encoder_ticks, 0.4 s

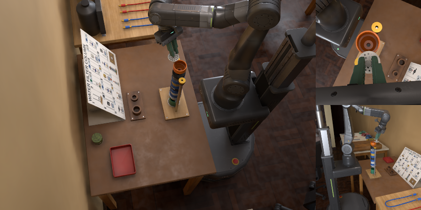R joints 22 10 89 15 101 38, 333 -118 426, -21 37 -91, 87 50 0, 12. Torso joints 458. Base. Camera 579 608 1499, -11 -42 -90, -98 19 3
2301,2163,3058,2222,3198,2482,12,458,0,0,2048

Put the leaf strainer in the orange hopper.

2274,2127,3092,2231,3187,2513,0,458,0,0,2048
